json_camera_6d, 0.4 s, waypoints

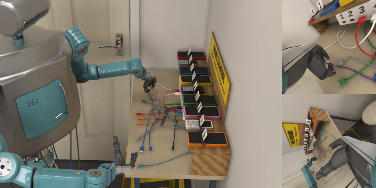R -58 199 1260, 8 -72 69, 58 60 55, 96, tips 15 -12 123, 21 106 124, 4 106 125. L 51 -19 1863, 6 85 53, -52 48 -71, 8, tips 17 -31 107, 18 -63 108, 6 -44 74. Base. Camera 1072, 0 -83 -56
{"right": {"position": [-0.058, 0.199, 1.260], "rotation": [0.810, -0.360, -0.462, 0.581, 0.597, 0.553], "gripper": 0.096, "thumb": [0.015, -0.012, 0.123], "index": [0.021, 0.106, 0.124], "middle": [0.004, 0.106, 0.125]}, "left": {"position": [0.051, -0.019, 1.863], "rotation": [0.852, 0.236, -0.468, -0.521, 0.477, -0.708], "gripper": 0.008, "thumb": [0.017, -0.031, 0.107], "index": [0.018, -0.063, 0.108], "middle": [0.006, -0.044, 0.074]}, "base": [0.000, 0.000, 0.000]}

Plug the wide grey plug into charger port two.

{"right": {"position": [-0.058, 0.199, 1.260], "rotation": [0.810, -0.360, -0.462, 0.581, 0.597, 0.553], "gripper": 0.096, "thumb": [0.015, -0.012, 0.123], "index": [0.021, 0.106, 0.124], "middle": [0.004, 0.106, 0.125]}, "left": {"position": [0.084, 0.028, 1.868], "rotation": [0.867, 0.224, -0.446, -0.499, 0.386, -0.776], "gripper": 0.008, "thumb": [0.017, -0.031, 0.107], "index": [0.017, -0.063, 0.107], "middle": [0.006, -0.044, 0.074]}, "base": [0.000, 0.000, 0.000]}
